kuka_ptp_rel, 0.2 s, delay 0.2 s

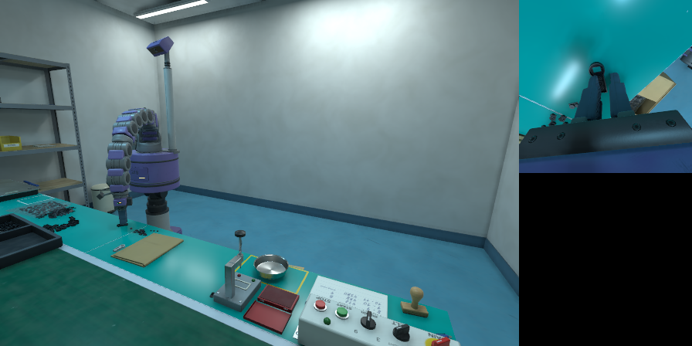R joints -43 25 15 15 -10 14 -104, 574 252 22, 0 0 -100, -82 -58 0, 17. Torso joints 131. Base. Camera 1507 1184 520, -94 -25 -21, -26 97 1

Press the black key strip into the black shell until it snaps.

PTP_REL {A1 -0.02, A2 0.16, A3 -0.05, A4 -0.07, A5 0.36, A6 -0.04, A7 -0.19}
